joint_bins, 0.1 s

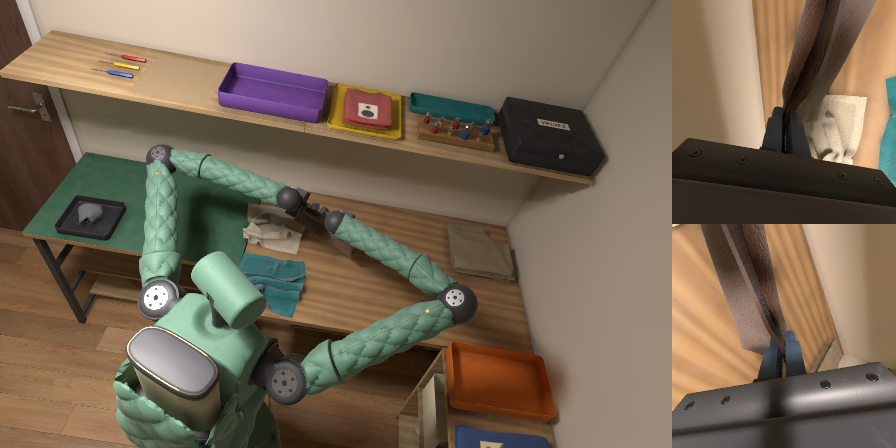R joints 131 42 -114 126 73 -71 -3, 712 -113 263, 67 0 -74, 74 0 67, 6. L joints 114 42 -94 125 68 -85 -5, 713 88 263, 67 1 -74, -74 0 -67, 7. Torso joints 478. Base. Camera -434 -458 1547, 65 22 -73, 47 -87 15

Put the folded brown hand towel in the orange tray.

128 128 128 128 128 128 128 8 128 128 128 128 128 128 128 11 128 128 120 120
